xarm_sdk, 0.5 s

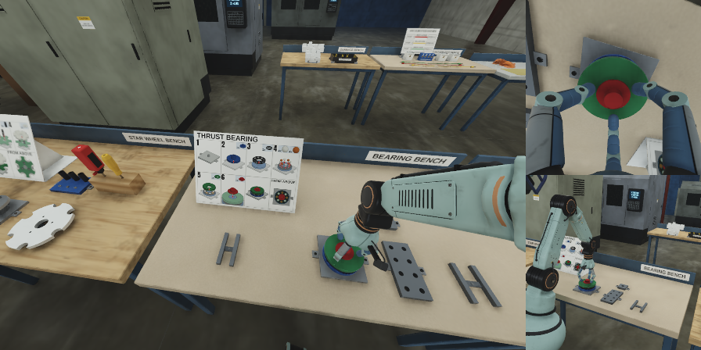R 359 62 75, 0 0 -100, 6 100 0, 60, tips 0 -38 146, 33 19 146, -33 19 146. Base. Camera 52 236 632, 67 22 -70, 31 -95 0
arm.set_servo_cartesian([358.7, 62.2, 75.0, 179.9, -0.1, 176.3])
arm.set_gripper_position(361)
arm.move_thumb(0.0, -37.9, 146.2)
arm.move_index(33.1, 19.5, 146.1)
arm.move_middle(-33.0, 19.2, 146.0)
base.move(0.0, 0.0, 0.0)

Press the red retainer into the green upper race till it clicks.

arm.set_servo_cartesian([366.6, 63.3, 141.4, 177.8, 9.4, 176.2])
arm.move_thumb(0.0, -37.8, 146.3)
arm.move_index(33.1, 19.6, 146.1)
arm.move_middle(-33.5, 19.3, 145.9)
